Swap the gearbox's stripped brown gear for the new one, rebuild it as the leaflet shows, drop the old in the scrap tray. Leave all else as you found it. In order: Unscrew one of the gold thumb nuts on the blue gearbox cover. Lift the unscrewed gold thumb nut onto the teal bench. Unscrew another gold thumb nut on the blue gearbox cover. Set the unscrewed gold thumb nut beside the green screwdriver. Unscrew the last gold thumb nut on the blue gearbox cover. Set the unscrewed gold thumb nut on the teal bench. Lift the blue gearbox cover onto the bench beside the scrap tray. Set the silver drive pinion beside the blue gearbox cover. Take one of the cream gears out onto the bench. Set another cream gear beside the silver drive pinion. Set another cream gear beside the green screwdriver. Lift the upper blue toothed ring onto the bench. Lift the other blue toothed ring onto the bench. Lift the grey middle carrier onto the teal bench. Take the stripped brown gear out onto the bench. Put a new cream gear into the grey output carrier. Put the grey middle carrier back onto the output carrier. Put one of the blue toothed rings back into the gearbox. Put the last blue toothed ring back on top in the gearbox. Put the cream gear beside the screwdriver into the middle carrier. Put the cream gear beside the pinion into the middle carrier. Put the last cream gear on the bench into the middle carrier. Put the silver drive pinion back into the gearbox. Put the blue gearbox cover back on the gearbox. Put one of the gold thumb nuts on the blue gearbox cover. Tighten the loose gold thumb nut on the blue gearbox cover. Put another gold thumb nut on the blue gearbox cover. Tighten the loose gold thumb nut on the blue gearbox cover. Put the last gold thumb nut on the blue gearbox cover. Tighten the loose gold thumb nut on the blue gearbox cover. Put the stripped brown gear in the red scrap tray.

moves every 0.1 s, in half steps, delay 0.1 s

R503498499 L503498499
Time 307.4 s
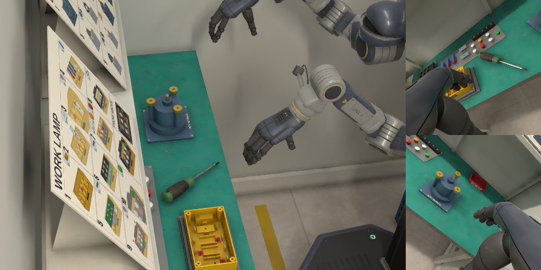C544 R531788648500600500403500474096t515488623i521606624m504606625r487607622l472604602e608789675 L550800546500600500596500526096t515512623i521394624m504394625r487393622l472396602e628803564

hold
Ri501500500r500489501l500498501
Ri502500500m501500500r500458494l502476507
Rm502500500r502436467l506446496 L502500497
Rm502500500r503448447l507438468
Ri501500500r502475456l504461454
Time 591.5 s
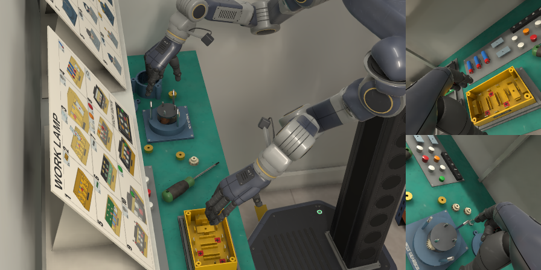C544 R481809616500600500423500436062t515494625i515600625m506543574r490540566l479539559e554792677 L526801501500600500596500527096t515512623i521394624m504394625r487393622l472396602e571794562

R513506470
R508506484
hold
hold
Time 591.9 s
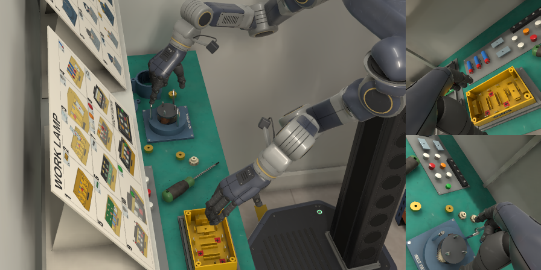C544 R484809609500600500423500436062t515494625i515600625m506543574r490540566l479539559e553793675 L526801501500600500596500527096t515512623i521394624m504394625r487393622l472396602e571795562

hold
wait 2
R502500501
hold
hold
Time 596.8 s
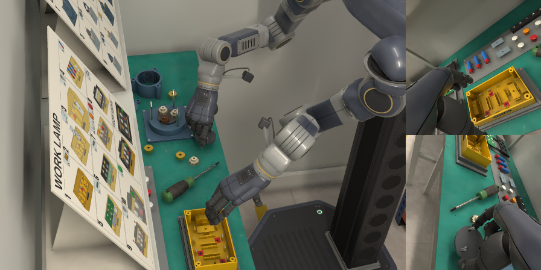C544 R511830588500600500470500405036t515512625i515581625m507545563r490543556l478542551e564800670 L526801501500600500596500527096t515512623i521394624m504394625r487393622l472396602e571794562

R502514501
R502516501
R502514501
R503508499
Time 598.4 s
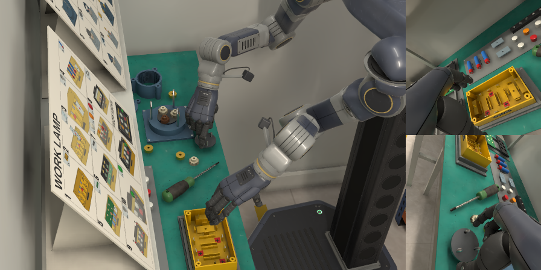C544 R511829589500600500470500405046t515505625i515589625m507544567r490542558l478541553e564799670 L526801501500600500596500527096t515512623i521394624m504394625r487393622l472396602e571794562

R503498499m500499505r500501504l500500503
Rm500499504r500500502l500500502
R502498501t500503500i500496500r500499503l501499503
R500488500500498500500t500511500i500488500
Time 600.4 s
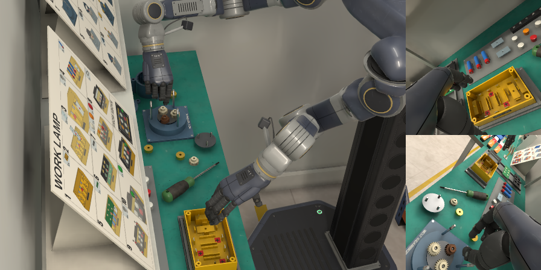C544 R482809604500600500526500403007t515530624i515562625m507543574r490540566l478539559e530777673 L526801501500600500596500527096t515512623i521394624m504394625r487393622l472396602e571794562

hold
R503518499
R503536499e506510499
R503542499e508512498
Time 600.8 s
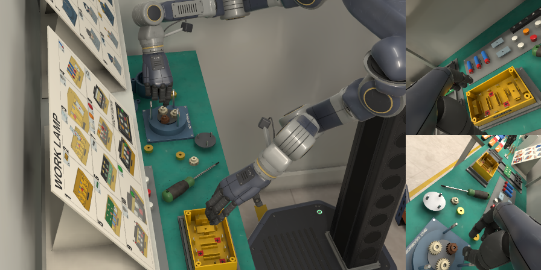C544 R482812604500600500526500403008t515531624i515563625m507543574r490540566l478539559e531777673 L526801501500600500596500527096t515512623i521394624m504394625r487393622l472396602e571794562

R503542499e508514496
R504542498
R504542498
R503536499
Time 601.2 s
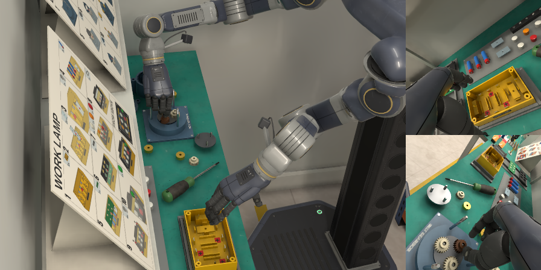C544 R482822604500600500526500403007t515531624i515563625m507543574r490540566l478539559e533780672 L526801501500600500596500527096t515512623i521394624m504394625r487393622l472396602e571795562

R503528499
R503516499
hold
hold
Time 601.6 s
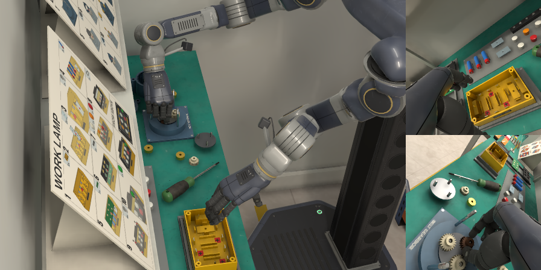C544 R482827604500600500526500403008t515531624i515563625m507543574r490540566l478539559e534783671 L526801501500600500596500527096t515512623i521394624m504394625r487393622l472396602e571795562

Ri500499500
Rt501505499i501494499m500500499r500500499l501500499
R503496499t501506499i501493498m500500497r500500497l501500497
R503482499
R503468499t500505499i500495499m500500497r500500497
R501460498t500505499m500500497r500500497l500500498
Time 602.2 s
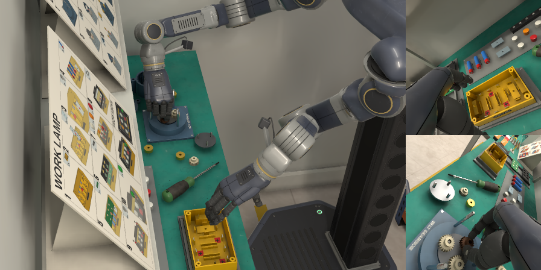C544 R482825604500600500526500403003t516533624i516559624m507543571r490540563l479539557e534783671 L526801501500600500596500527096t515512623i521394624m504394625r487393622l472396602e571795562

R501460498m500500497l500500498
R503466499t500506499i501495499m500500497r500500497l500501498e489482505
R502470501500504500500i501494498m500500497l501501498
R496460507500512500500m500500497r500501498
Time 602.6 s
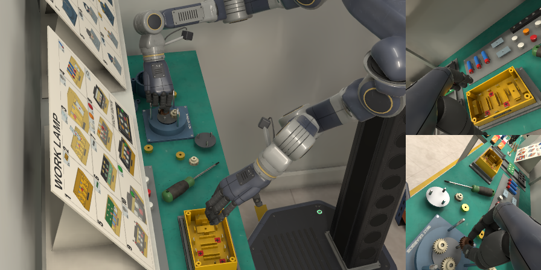C544 R482817604500600500525500403002t516534624i516559625m507544568r490540560l479540554e533780673 L526801501500600500596500527096t515512623i521394624m504394625r487393622l472396602e571795562

R491448513500522500500t500506498l500501498
R482452524500530500500
R475466534500536500500t500507498m500501499r499501499
R469486539500538500500e514494522
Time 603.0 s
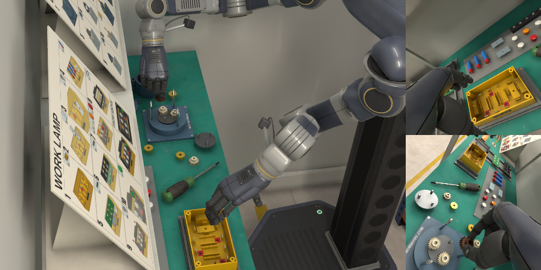C544 R479808608500600500507500400002t516534624i516559625m507544565r490541558l479541552e533777676 L526801501500600500596500527096t515512623i521394624m504394625r487393622l472396602e571794562

R466500544500538500500
R463508548500538500500
R463512548502538501500
R463516548502538501500
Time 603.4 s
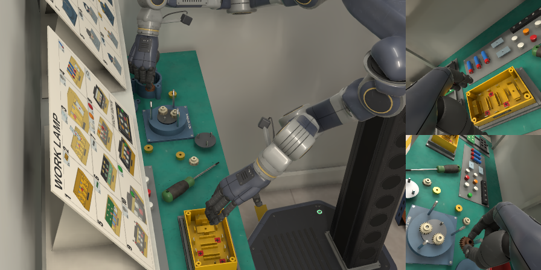C544 R471808618500600500478500402003t515534624i516559625m507545565r490541558l478541552e537777680 L526801501500600500596500527096t515512623i521394624m504394625r487393622l472396602e571795562

R463516548500538500500
R463516548500538500500
R463514548502538501500
R463514548502536501500e507498507
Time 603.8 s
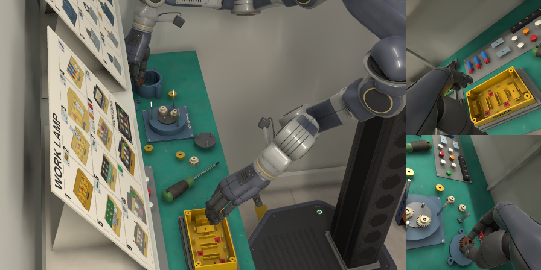C544 R462812629501600500451500413003t515534624i516559625m507545565r490541558l478541552e540779681 L526801501500600500596500527096t515512623i521394624m504394625r487393622l472396602e571794562

R462516547502536501500
R463516548502538501500
R465518546499538502500
R466524544499538502500
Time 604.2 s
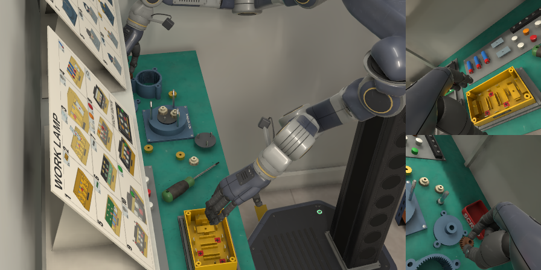C544 R454815638501600500431501427003t515534624i516559625m507545565r490541558l478541552e542779682 L526801501500600500596500527096t515512623i521394624m504394625r487393622l472396602e571794562

R468534541502538501500
R473546533502534501500
R481554526502530501500e504514491
R490548515502522501500e506512492
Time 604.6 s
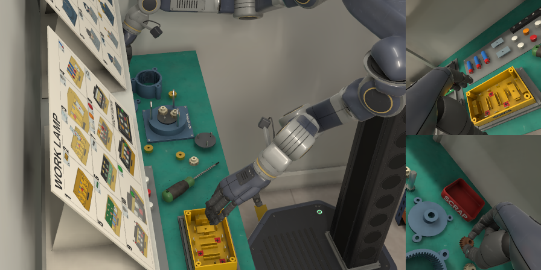C544 R446825648501600500412500452003t515534624i516559625m507545565r490541558l478541552e542782680 L526801501500600500596500527096t515512623i521394624m504394625r487393622l472396602e571794562

R497534505502512501500
R501518498
R504506498500502500500
R503498499
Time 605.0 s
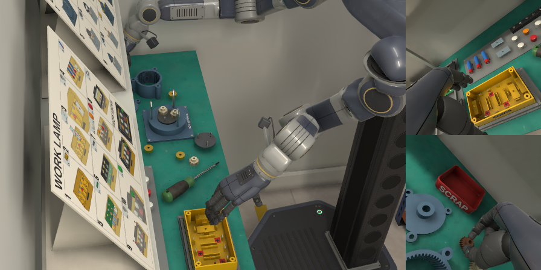C544 R445831649501600500409501459003t515534624i516559625m507545565r490541558l478541552e543784678 L526801501500600500596500527096t515512623i521394624m504394625r487393622l472396602e571794562

hold
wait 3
R501496498
hold
hold
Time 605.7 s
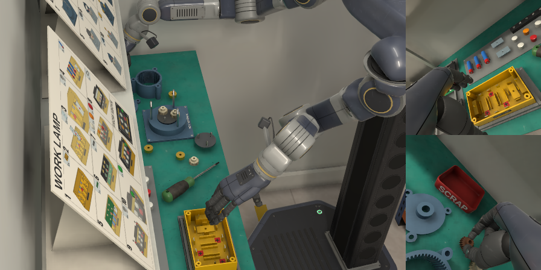C544 R445831649501600500409500459003t515534624i516559625m507545565r490541558l478541552e543784678 L526801501500600500596500527096t515512623i521394624m504394625r487393622l472396602e571794562

hold
R504506501494500501500
R504514501489500502500
R504516501
R503514499
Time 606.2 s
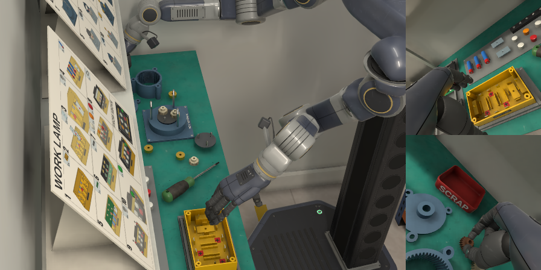C544 R445833649500600496409498459003t515534624i516559625m507545565r490541558l478541552e544785678 L526801501500600500596500527096t515512623i521394624m504394625r487393622l472396602e571794562

R503508499
hold
hold
Rt500505499i501495499r500501499
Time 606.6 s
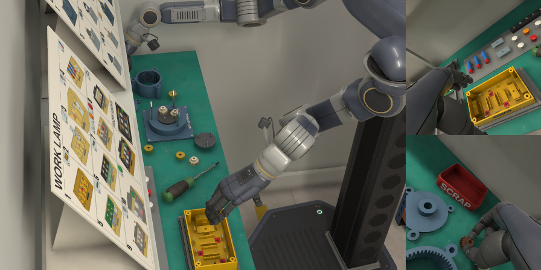C544 R445835650500600495409498459003t515534624i516559625m507545565r490541558l478541552e545786677 L526801501500600500596500527096t515512623i521394624m504394625r487393622l472396602e571794562

R502496497500502500500t500502500i500498500r500501500
Rt500499500i500501500r500499500
R501494498500498500500t500498500i500502500r500499500
R503488499t500497500i500503500
R503482499t500496500i500504500
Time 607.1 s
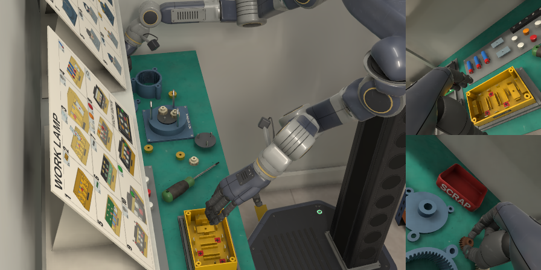C544 R445835649500600495409498460005t515533624i516560625m507545565r490541558l478541552e545786677 L526801501500600500596500527096t515512623i521394624m504394625r487393622l472396602e571794562

R502482501500498500500m500500502r500500502l500500502
R501484506500496500500t500497500i499503500m500498504r500498503l500499504
R503486517503488499500i499502500m500499503r500499506l500499503
R502488530504482501500i499502500
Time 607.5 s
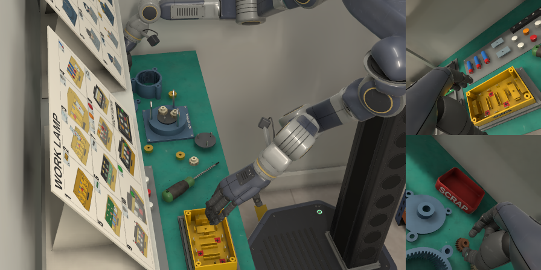C544 R445831650500600495409498458010t515529624i516564625m507544566r490540559l478541554e544785678 L526801501500600500596500527096t515512623i521394624m504394625r487393622l472396602e571794562

R502490537506478502500t500499500m499500502l500500502
R503494538506478502500r500500502l500500503
R503498531504482501500r500500502l501500502
R503498521503488499500m500500502l501500502
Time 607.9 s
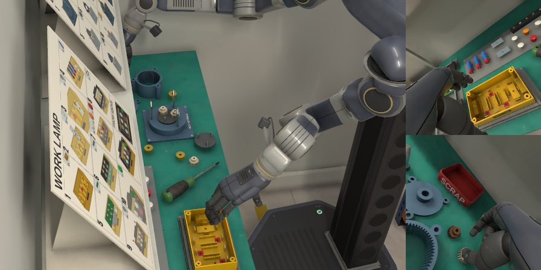C544 R445830658500600499417499444012t515528624i515566625m506543569r490540564l478540557e542782680 L526801501500600500596500527096t515512623i521394624m504394625r487393622l472396602e571794562

R502498511m500500502
R501498503500498500500m500500502
Rm500500502l500499501
Rm500500502
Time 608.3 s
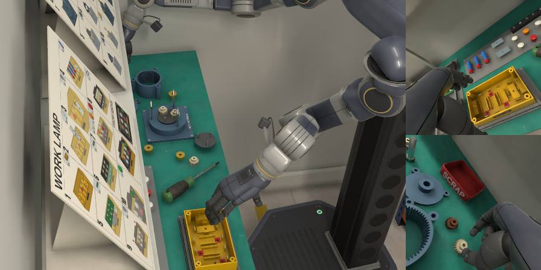C544 R445830661500600500420500440012t515528624i515567625m506543571r490540566l479540559e541780680 L526801501500600500596500527096t515512623i521394624m504394625r487393622l472396602e571794562

Rm500500502
hold
R504498498m500501502
hold
Rm500501501
R503500499
hold
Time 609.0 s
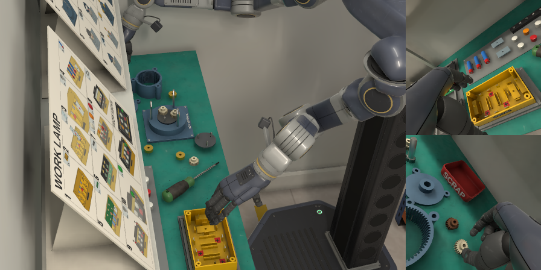C544 R445830661500600500420500440012t515528624i515567625m506543574r490540566l478539560e541780680 L526801501500600500596500527096t515512623i521394624m504394625r487393622l472396602e571794562

hold
R504506501
R506514502e502500501
R504522501
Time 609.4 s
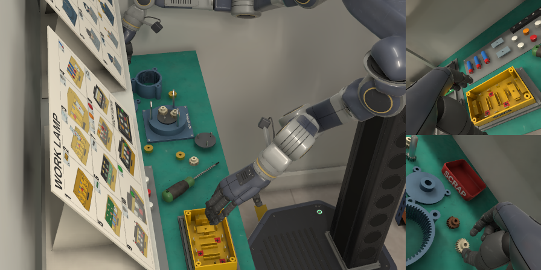C544 R446832661500600500420500440013t515528624i515567625m506544574r490540566l478539560e541781680 L526801501500600500596500527096t515512623i521394624m504394625r487393622l472396602e571794562

R503522499
R503516499
hold
hold
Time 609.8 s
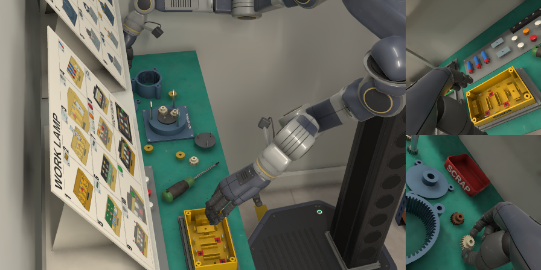C544 R446836661500600500420500440013t515528624i515567625m506544574r490540566l478539560e542782680 L526801501500600500596500527096t515512623i521394624m504394625r487393622l472396602e571794562

hold
Rt500505500i500495500
hold
Ri501495500
Rt500501499i500498499
Rt500505498i501494498m500500498r500501499l501500499
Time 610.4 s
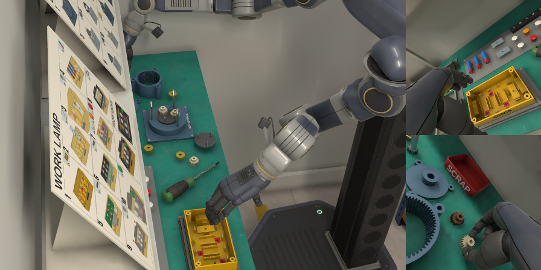C544 R446836661500600500420500440008t515530625i515564626m506544574r490540566l478539560e542782680 L526801501500600500596500527096t515512623i521394624m504394625r487393622l472396602e571794562

Rt501506498i501493498m500500497r500500497l501500497
R501494498m500500497
R503488499m500500497r500500497
R504480498t500504499m500500497r500500497l501501497
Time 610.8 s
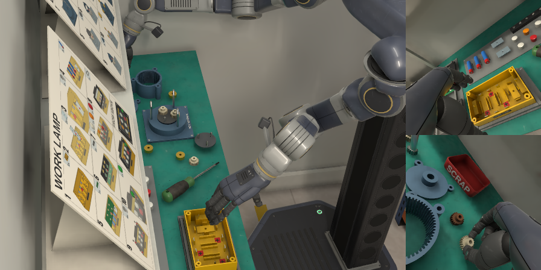C544 R446835661500600500420500440004t515533623i516560625m507544572r490540563l479539557e542781680 L526801501500600500596500527096t515512623i521394624m504394625r487393622l472396602e571794562

R502472497502498501500i500496499m500500497
R504460493500492500500t500504499m500500497r500500497
R512444486500484500500m500500497r500501498l500500498
R519438472500476500500t501505499m500500497r500501498l500501498
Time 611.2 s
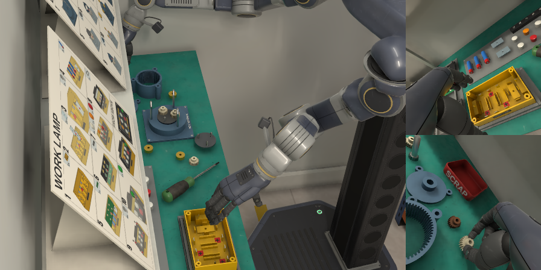C544 R446830661500600500422500438004t515533623i516559625m507544568r490540560l479540555e541780681 L526801501500600500596500527096t515512623i521394624m504394625r487393622l472396602e571794562

R529444457500470500500e495484511
R536458442500466500500e497488508
R542476437500464500500t500505499i501495499m500501499r500501499l500501499
R541486434498464499500
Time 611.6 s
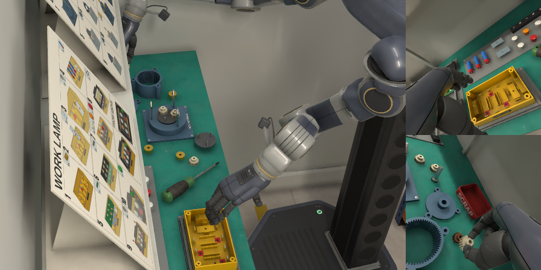C544 R451819652500600500437500422003t516534623i516559625m507544566r490541559l479541553e541777683 L526801501500600500596500527096t515512623i521394624m504394625r487393622l472396602e571794562

R543490432498464499500
R543490432500464500500
R543490432500466500500e493502493
R543492432498466499500e488498492
